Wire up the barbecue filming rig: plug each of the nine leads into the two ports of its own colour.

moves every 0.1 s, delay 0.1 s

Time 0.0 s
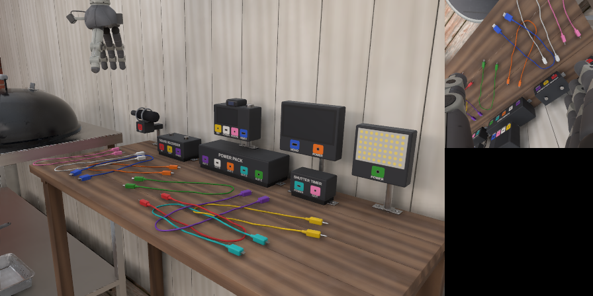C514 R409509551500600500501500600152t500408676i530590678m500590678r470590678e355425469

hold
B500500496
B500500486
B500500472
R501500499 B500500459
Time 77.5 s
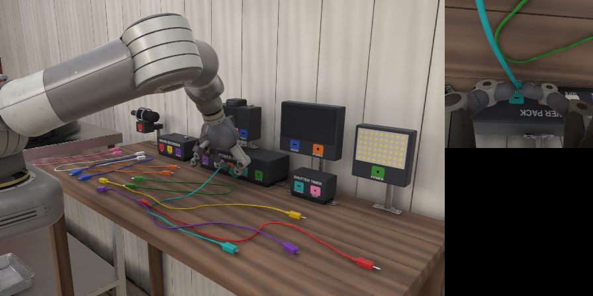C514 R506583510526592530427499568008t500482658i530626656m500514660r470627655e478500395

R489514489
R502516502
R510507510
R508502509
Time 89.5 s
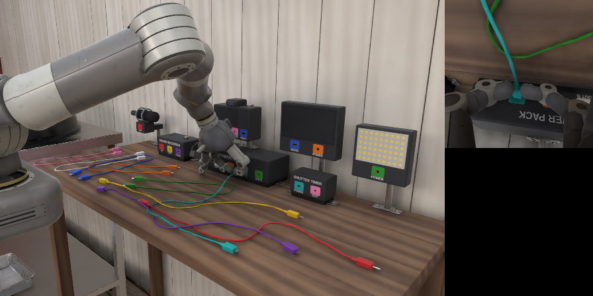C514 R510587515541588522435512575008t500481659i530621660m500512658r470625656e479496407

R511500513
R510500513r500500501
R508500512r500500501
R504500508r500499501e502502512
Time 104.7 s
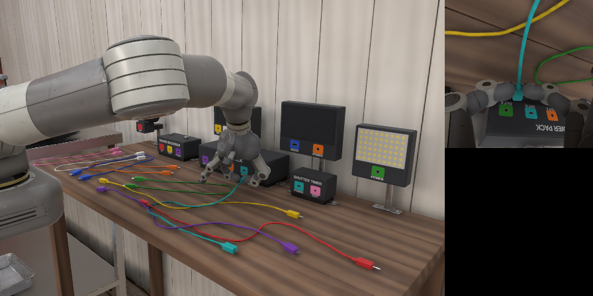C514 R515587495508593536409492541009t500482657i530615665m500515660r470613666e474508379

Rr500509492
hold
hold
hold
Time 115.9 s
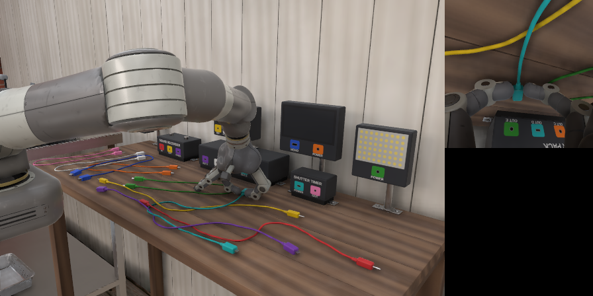C514 R515595492510593535411493544011t500481658i530625657m500516661r470621660e474512376

Rt500521486i500493506m500466473r500497503
Rt500525484i500492507m500463470r500494505
R500500500r500494505
R500496500t500525483i500493506m500462469r500493505
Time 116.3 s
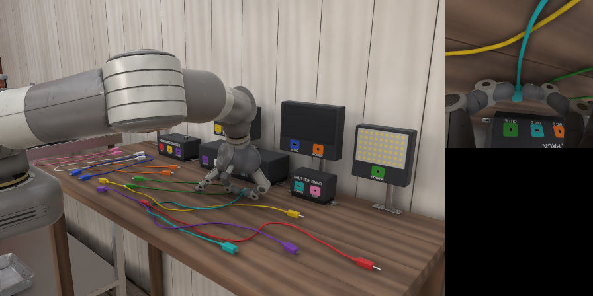C514 R515595492509593535411492544009t500482657i530623659m500514660r470616665e474512376

R501491500t500525483i500490508m500461468r500494504
R501482500t500526482i500490508m500460467r500496503
R500477500t500523484i500490507m500463471r500494504
R500484500t500520487i500490506m500467476r500492505e498494499
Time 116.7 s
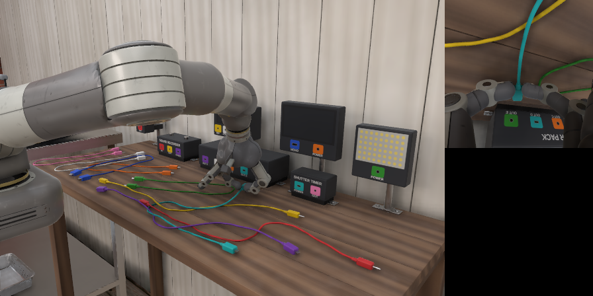C514 R515589492510593535411492545008t500483658i530612667m500514661r470609669e474510376

R500495500t500517489i500492505m500471480r500494504
Rt500514492i500498501m500476485r500496502
Rt500513493i500504497m500478487r500499500
Ri500510494r500509493
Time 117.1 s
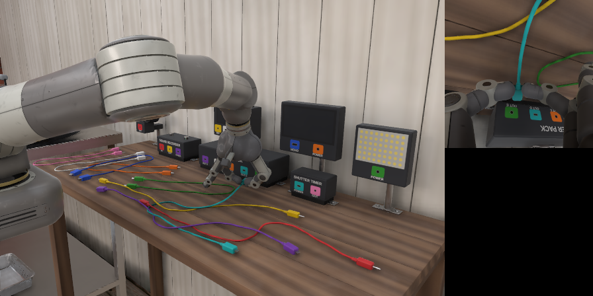C514 R515587491510593535411492545008t500482658i530599676m500514661r470602674e473508376

Rr500519487
Ri500510493r500521484
Ri500511492r500516487
Ri500511492
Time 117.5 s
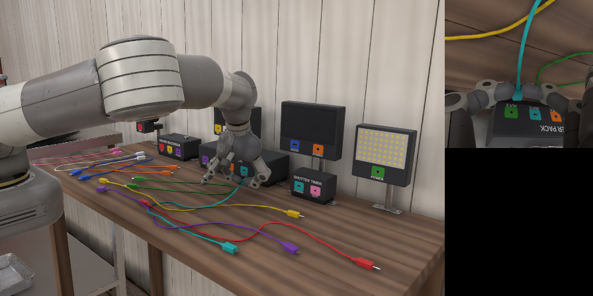C514 R515587492510593535411492545008t500482658i530607671m500514661r470620661e473508376

Ri500510493
Ri500510492
Ri500511491
hold
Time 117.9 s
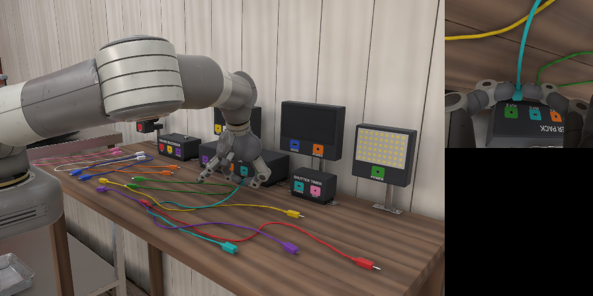C514 R515587492510593535411492545008t500482658i530618663m500514661r470621660e473508376

hold
R496489502500502500500
R490480506500504499500
R478484514500510498500e499489506
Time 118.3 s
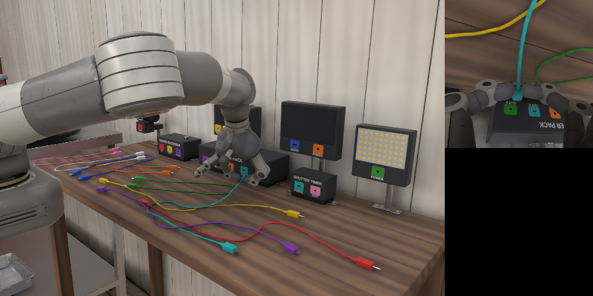C514 R514584492511593535412492546008t500482658i530625656m500514661r470621660e473507376

R468494521500517497500e503492513
R472507527500517497500e509494525
R482518530500514497500e514499535
R497519526500509499500e513503531
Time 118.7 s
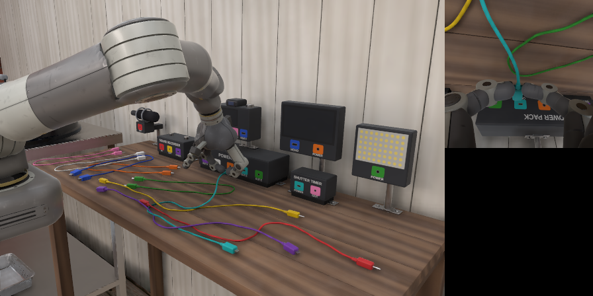C514 R503583502522592531424496565008t500482658i530625656m500514661r470621660e474502382

R509510519e509505523
R510502510
R504500503500500500500
hold
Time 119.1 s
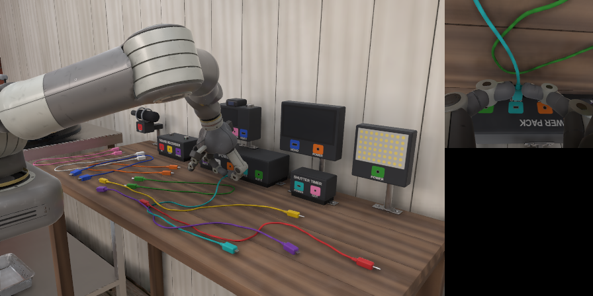C514 R505587509524592530428497569008t500482658i530625656m500514661r470621660e478504392

hold
R507501507501500499500
R513501513
R512501513500499499500
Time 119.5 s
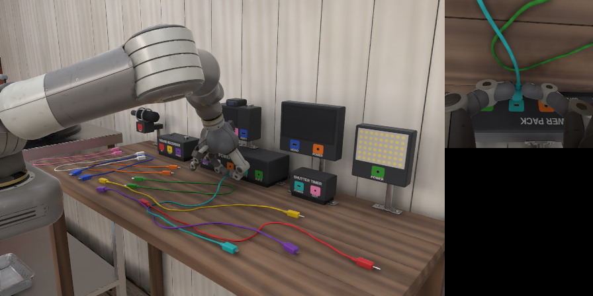C514 R507588511525592530428497569008t500482658i530625656m500514661r470621660e479504394

R508500508
R505499505
R505500504e502505504
R504500504
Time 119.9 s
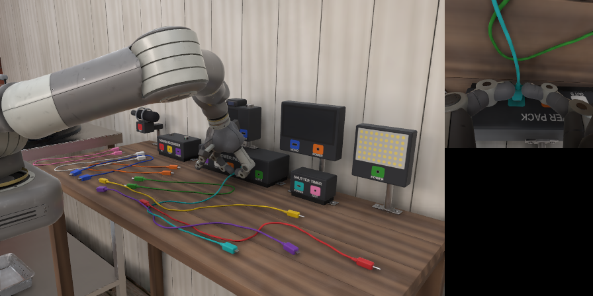C514 R511588515525592530427497568008t500482658i530625656m500514661r470621660e480504398

R503500503
R504501504
R504502505
R504501504
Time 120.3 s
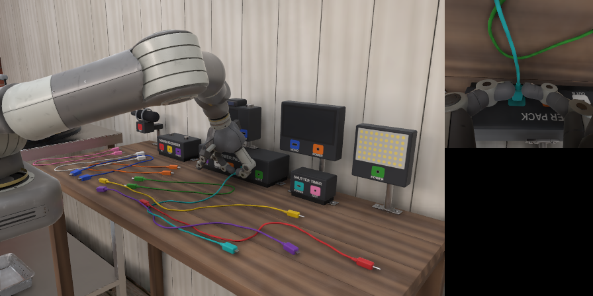C514 R511588515525592530427497569008t500482658i530625656m500514661r470621660e481505399

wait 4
R504501504
hold
R505501505
hold
R505501505
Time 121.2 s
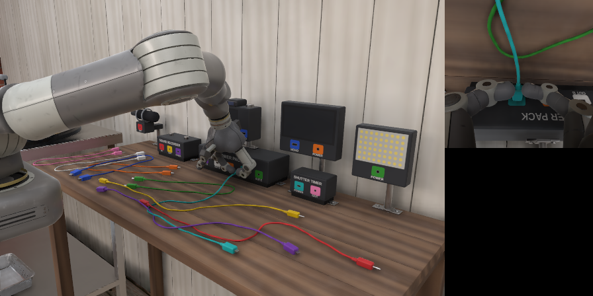C514 R511588516525592530427497569008t500482658i530625656m500514661r470621660e481505399

hold
R505501505
hold
R505501505
R506501506
hold
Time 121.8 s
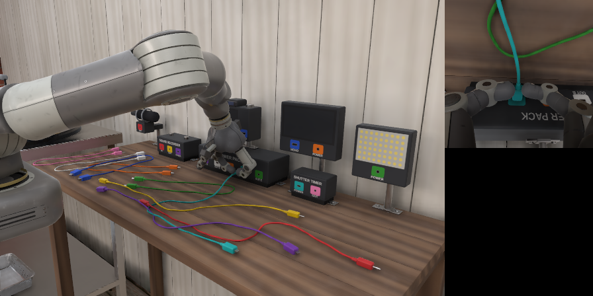C514 R512588516525592530427497569008t500482658i530625656m500514661r470621660e481505399

R507501507i500501499
Rr500508492
hold
Rr500508492
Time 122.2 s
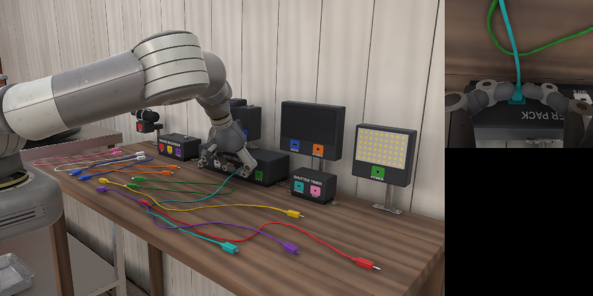C514 R512588516525592531427497568008t500482658i530626656m500514661r470623659e481506400

Rr500507493
hold
hold
R502501502
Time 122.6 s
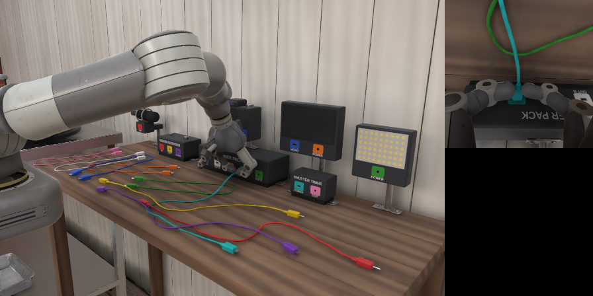C514 R512588517525592530427497569008t500482658i530626655m500514661r470628654e481506400

R500500500500500500500
R499500499
hold
hold
hold
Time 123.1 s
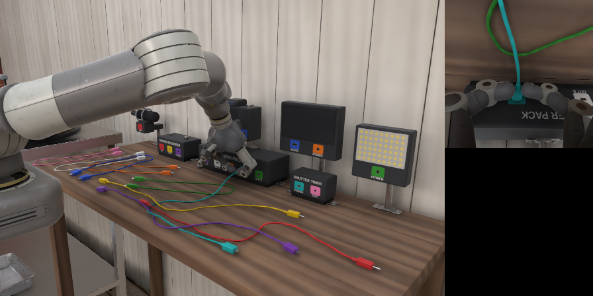C514 R512588516526592531427497569008t500482658i530626655m500514661r470629653e481505399

hold
R500501499
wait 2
Rt500507497m500488494r500499501
Rt500499500m500499500r500501500
Rt500498500m500501500
